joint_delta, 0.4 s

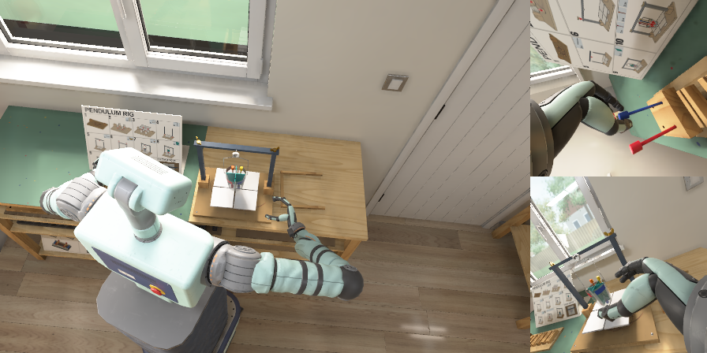R joints 37 74 -85 104 44 41 70, 380 -200 242, -1 97 -26, 99 4 10, 60, tips 13 3 105, 20 76 105, 5 75 105. L joints -1 47 -21 94 36 -129 95, 264 545 120, -60 49 -63, -64 -77 2, 10, tips 13 -23 104, 13 -55 106, 6 -37 62. Torso joints 411. Base. Camera -264 -364 1486, 51 16 -84, 41 -91 7

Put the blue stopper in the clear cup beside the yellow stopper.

R500500500500500500500499m500500500 L500500500500500500500490t500493500i501510500m500500500 B500500500
